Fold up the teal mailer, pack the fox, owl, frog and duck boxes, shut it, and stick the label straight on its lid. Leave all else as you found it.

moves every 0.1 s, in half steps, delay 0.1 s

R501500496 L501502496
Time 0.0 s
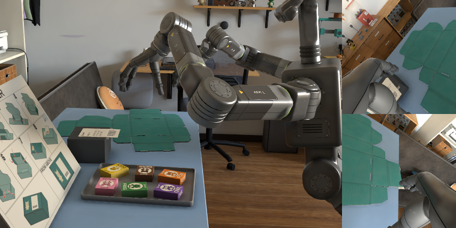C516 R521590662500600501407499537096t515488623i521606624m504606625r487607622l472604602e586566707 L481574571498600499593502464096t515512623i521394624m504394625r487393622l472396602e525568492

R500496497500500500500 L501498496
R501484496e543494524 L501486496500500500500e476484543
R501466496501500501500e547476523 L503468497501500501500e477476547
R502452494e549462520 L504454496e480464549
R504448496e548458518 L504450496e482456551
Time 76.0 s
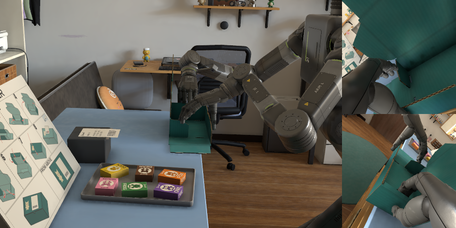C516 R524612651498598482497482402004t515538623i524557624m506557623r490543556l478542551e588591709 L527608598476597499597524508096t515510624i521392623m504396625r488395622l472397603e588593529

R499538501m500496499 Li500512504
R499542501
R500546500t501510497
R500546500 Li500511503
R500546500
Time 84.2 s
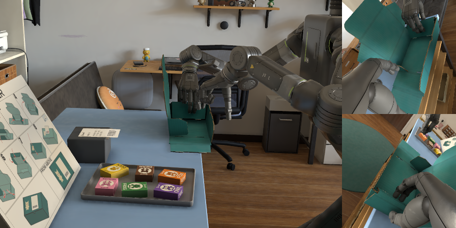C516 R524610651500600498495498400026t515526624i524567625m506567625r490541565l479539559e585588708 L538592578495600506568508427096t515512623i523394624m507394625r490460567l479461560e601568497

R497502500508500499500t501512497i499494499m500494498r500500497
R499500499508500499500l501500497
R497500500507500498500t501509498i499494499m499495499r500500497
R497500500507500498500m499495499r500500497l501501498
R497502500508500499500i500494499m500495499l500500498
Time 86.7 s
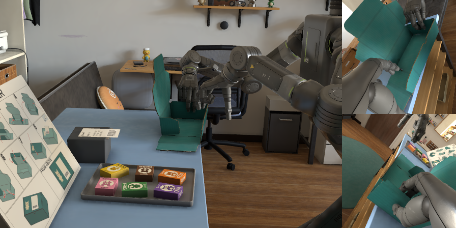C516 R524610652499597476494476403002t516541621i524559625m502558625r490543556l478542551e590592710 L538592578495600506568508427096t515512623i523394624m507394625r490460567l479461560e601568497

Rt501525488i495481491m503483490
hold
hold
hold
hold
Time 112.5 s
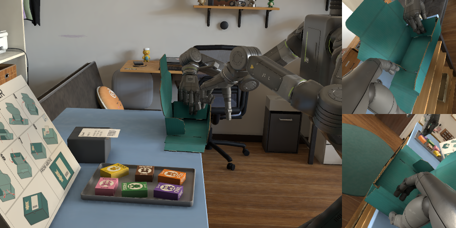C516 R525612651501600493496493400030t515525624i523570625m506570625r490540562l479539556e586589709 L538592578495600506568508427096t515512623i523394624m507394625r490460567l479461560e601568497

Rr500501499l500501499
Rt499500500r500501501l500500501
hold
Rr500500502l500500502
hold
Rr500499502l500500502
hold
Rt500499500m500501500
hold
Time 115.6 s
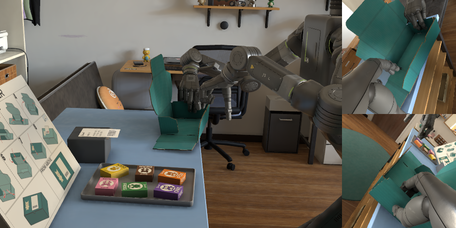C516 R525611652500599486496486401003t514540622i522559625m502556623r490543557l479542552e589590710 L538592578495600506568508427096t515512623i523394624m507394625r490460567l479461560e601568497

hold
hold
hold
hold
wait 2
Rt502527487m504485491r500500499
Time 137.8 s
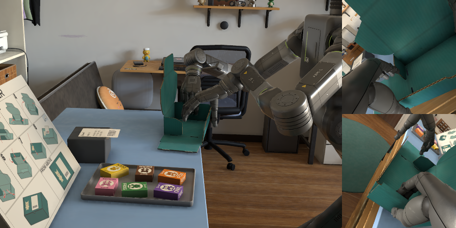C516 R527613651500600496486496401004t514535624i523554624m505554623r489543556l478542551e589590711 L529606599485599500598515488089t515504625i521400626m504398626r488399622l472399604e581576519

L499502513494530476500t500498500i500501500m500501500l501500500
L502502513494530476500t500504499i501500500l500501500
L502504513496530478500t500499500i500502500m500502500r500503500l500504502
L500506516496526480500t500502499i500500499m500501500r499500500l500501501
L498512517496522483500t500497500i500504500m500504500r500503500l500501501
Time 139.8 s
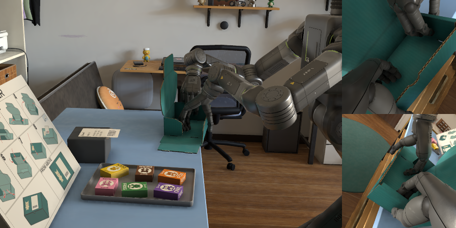C516 R527613651500600497486497401004t513535624i523554624m505554623r489543556l478542551e589590711 L528618614509600495588490453067t514498624i521416625m504416625r488412622l473412609e573577530

hold
hold
R499504499504510498500t502518494m500495498
R497504497507522498500t502516495i499492497m500496498
R497502497508528497500t502515495
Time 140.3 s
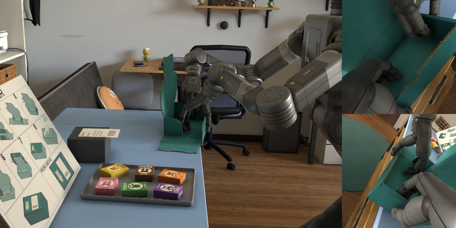C516 R527613651500600498482498402004t513535624i523554624m505555623r489543556l478542551e589590711 L528618614509600496588490453061t514492625i520417625m504414625r488415622l473414609e573577530

R499502499510530495500i499494497 Lt501498500i501497500
R499504499510530495500i499495498 Lt501499500i501496500m500498500
R499504499508528497500m500496498
R499508501505518497500t505515496 Lt501500500m500497501
R500514503i499497499 Lt500501500i500495501
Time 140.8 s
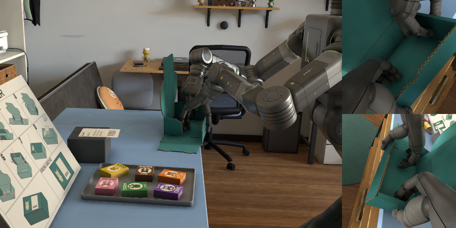C516 R527613650503600506460507409005t511534624i523552623m506555624r489544556l478542551e590591711 L528618614509600496588490453062t515492625i521416625m504414624r488415622l473414609e573577530

R499520504i499498499
R500524506 Lt500501500
R500530506
R499534507t505517495i500499500m500497499 Lt500497500i500496500m500498500
R501540508 Lt500495500i500497500
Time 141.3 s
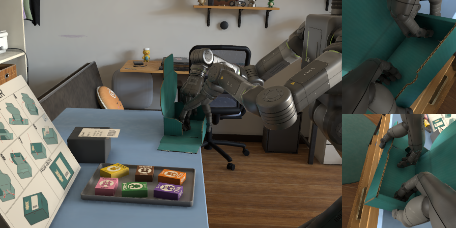C516 R527613650501600507459507409005t511533625i522551623m506555623r489544555l478542551e590591711 L528618614508600496588491453064t515494624i520416626m504414625r488415622l473414609e573577531

R501544508 Lt500495500i500498500m500499500
Lt500493500i501502500m500503500r500502500l500502500
Lt500496500r500505500l500505500
Lt500497500i501501501
Lt500498500m500502501
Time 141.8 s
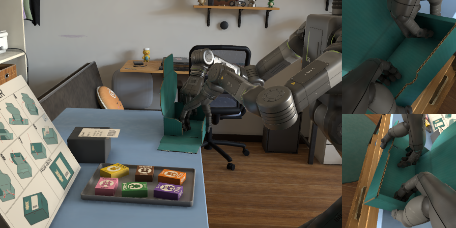C516 R527613650500600508459507409005t511533625i522551623m506554623r489544555l478542551e590591711 L528618614508600496588491453060t515490624i521416625m504414624r488418622l473417609e573577531

R502542510497504492500 L500526494495500490500t500498500i500500501
hold
Lt500499500
R502544510 Li500499500
R504548511
R502550513
hold
R494504500500500500500 L494504500500500500500
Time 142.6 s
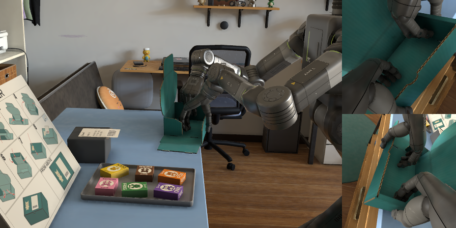C516 R526614650499600507459506409005t512532625i522551623m506554623r489544555l478542551e590591711 L528618614509600496588490453060t515492624i521416625m504416625r488420622l473419609e573577531

hold
R494504498
Rt504515495i499497499m500495498 Lt500498500i501500500r500501500l500501500
hold
Rt502509497i500498499m500497499 L501504496t500501500i500499500m500499500r500494500l500496501
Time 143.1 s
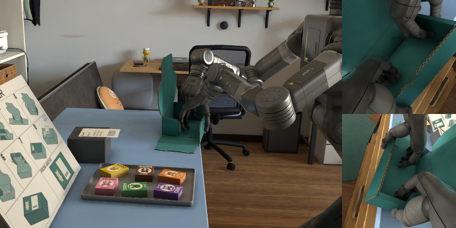C516 R526613651498600508459507409005t512534625i523552624m506556624r489544555l478542551e590591711 L527618615508600496588491453059t515490624i521416625m504415625r488420622l473419609e573577531

Rt500502500i501500500m499500500 Ll500493500
Rt500499500i500501500m500501500 Li500499500r500495500l501497500
Ri500502500m500502500 Lt500501500i500499500r500498500l500497500
Rt501499500i500503500m500503500 Lt500501500i500499500
Rt501498500i500504500m500503500
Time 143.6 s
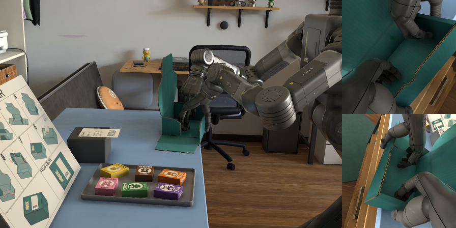C516 R526613650499600508459506409009t511531625i523554624m506557624r489543555l478542551e590591711 L527618614508600496588491453061t515491624i521415625m504414625r488414622l473412609e574577530

Rt502494500i500509501m500508501r500498503l501499502 Li500499500
Rt503490499i500513501m500511501r501498507l501498503 Ll500498499
Rt502494499i501511501l501498506
Rr501497508
Ri501503500r500499510 Lm500501501l499498499
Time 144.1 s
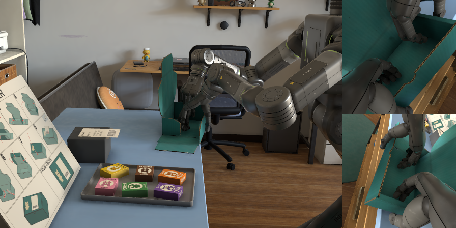C516 R526613650498600507459506409031t514523624i523568625m506569625r490541560l478539556e590591711 L527618614508600496588491453062t515492624i521414625m504414625r488414622l473413610e574577530

Rr499500510l500500502
R497510500500498497500t501501500i500501500r499502510l500500502 Ll499498499
R497510500497494495500
R499510501494492495500r500502508
R499510501493488493500
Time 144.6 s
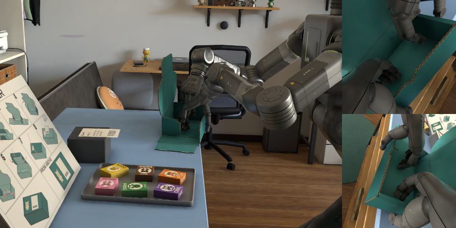C516 R526612650498600505461504408031t515524624i524570625m506570625r490539566l478539559e590591711 L527617614508600496588491453062t515492624i521414625m504414626r488414622l473415610e574577530

R499510501493486493500
R499510501493488493500r499502505
R500510500494490495500
hold
Rr500501504
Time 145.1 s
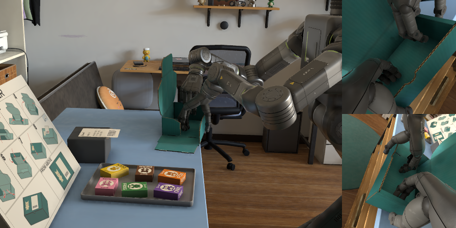C516 R527612651499600499470499405031t515524624i524570625m506570625r490540568l478539559e590591712 L527617614508600496588491453062t515492624i521414625m504415626r488414622l473415610e574577530

Rr500501503
hold
Lm500500499
Rr500500502
hold
R499506499501498496500r500500502 Li500501500
R499500499501496496500r500500502
R500496497500494497500 Lm500500501
R498490496500494497500r500500501
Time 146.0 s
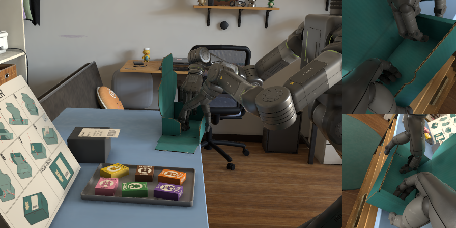C516 R527611651501600499471500404031t515524624i524570625m506570625r490540568l478539559e590590712 L527618614508600496588491453062t515492624i521414625m504415625r488414622l473415610e574577530

R498490496
Rr500500498 Lm500499500
hold
Rr500500498
hold
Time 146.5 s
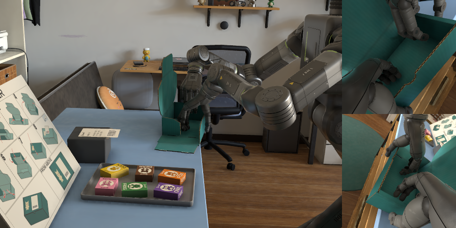C516 R527610651502600499473500404031t515524624i524570625m506570625r490540567l478539559e589589711 L527618614508600496588491453062t515492624i521415625m504415625r488414622l473415610e574577530

L500502497500500497500t500504500i500495500m500495500r500496500l500493498
L502498494497500495500t500506500i500492500m500491500r500494500
L504492490495502493500i500492500m500491501l499493498
L504488490497502492500i500494500m500493501
L505482488497502495500t500504500r500497500l500496499
L509474487t500509500i500494500m500494500r500492500l500493497
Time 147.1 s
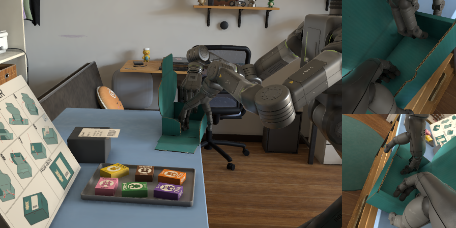C516 R527610651502600499473500404031t515524624i524570625m506570625r490540566l478539559e589589711 L528616613512599494587486452076t515497624i521406625m504405626r488408622l472408608e573575530

L515460484t500505500i500498500m500498499r500495500l500495498
L514446481t500508500i500497501m500494500r500492500l500493497
L514434478t500510498i500490498m500490499r500489499l500492495
L514430475501502499500t500510497i500490497r500489498
L511432467503506500500t500501500i500498500m500499500r500498500l499498499
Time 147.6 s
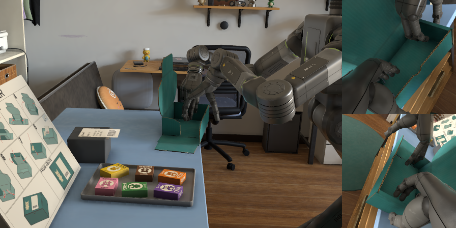C516 R527610650502600499473500404031t515524624i524570625m506570625r490540566l478539559e589589711 L532605609513599493587485452096t515509624i521398625m504397626r487397622l473399604e572571526

L501452453504516504500t500503498i500497498m500497498r500497499l499495497
L492472437507524507500t500508495i500491494m500492495r500493496l499490493
L488488426510532509500i500490495
L487492421511534512500t500506497i500494497
L485496420511536512500e560480433
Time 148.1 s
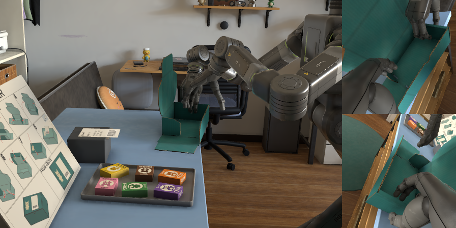C516 R527610651502600499473500404031t515524624i524570625m506570625r490540566l478539559e589589711 L532593597508600496579492439096t515519619i521387620m504386621r487386618l472391599e579565513

L482498420512536511500l499496497e559478440
L484498419512536511500
L484498430510530509500l500498498
L490498460505518507500
hold
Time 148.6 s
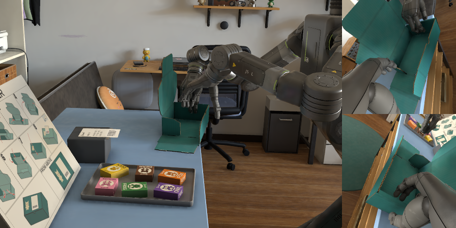C516 R527610650502600499473500404031t515524624i524570625m506570625r490540566l478539559e589589711 L529592578498600505557506418096t515521618i521386619m504385620r487385617l472388597e594561498

Ll499497498
hold
hold
Lt500499500i500501500
Lt500497502i501503502m501502502r500516503l500503502
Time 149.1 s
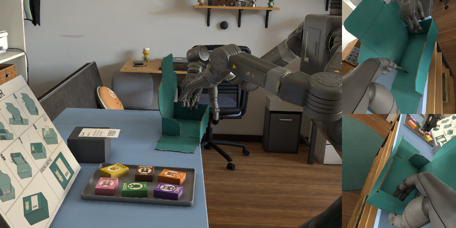C516 R527610651502600499473500404031t515524624i524570625m506570625r490540566l478539559e589589712 L528592576496600506554507416096t515521618i521386619m504385620r487385617l471387596e595561498

Lt500494504i502506504m502505504r500553495l502529511
Lt500492504i502507504m502508504r502570468l506564498
Lm501507503r503553450l507567469
Lr502521457l505540456
Lr501503479l502510467
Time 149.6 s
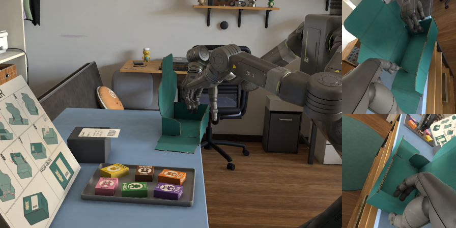C516 R527610651502600499473500404031t515524624i524570625m506570625r490540566l478539559e589589712 L528592576496600506554507416096t515513623i523393624m506393625r490460579l478459583e595560498

Ll500500487
Lr500500498
Ll500500498
hold
Ll501500499
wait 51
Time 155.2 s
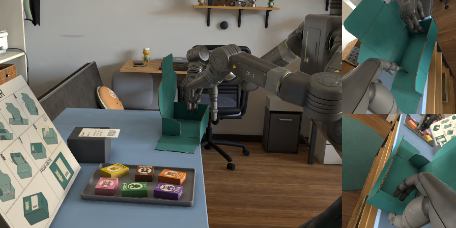C516 R527610651502600499473500404031t515524624i524570625m506570625r490540566l478539559e589589711 L528592576496600506554507416096t515512623i523393624m506393625r490460566l479461560e595560498

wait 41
R499496499
R494476500500498503500
R492454503499496504500
R489448509497496503500
R488458516499496501500
R487476523499496501500
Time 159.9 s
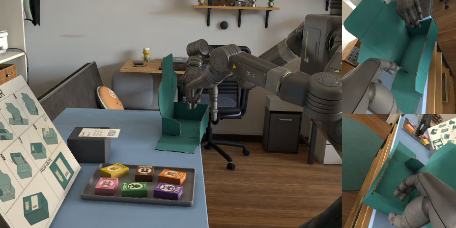C516 R526602652500600498475498403031t515524624i524570625m506570625r490540566l478539559e587587712 L528592576496600506554507416096t515512623i523393624m506393625r490460566l479461560e595560498

R487490526497496500500
R491506522
R495516512
R497522503500500500500
R497518500
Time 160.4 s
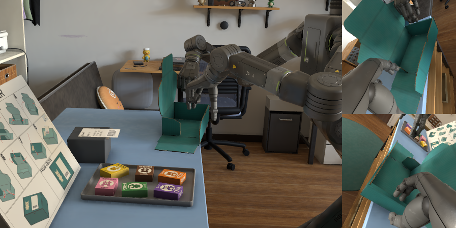C516 R524600657499600497478497403031t515524624i524570625m506570625r490540566l478539559e587585715 L528592576496600506554507416096t515512623i523393624m506393625r490460566l479461560e595560498

R499516501
R499520501
R499524504
R499528504i500500501m500501502
R499530504
